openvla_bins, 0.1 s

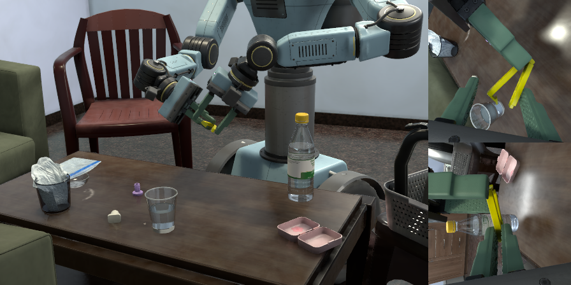R -14 -49 1295, 73 59 -34, -57 80 16, 7. L -14 -49 1248, -57 72 39, 82 54 21, 53. Camera 949, -3 -95 -30

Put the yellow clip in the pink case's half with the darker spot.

128 128 128 128 128 128 0 128 128 129 121 148 132 110
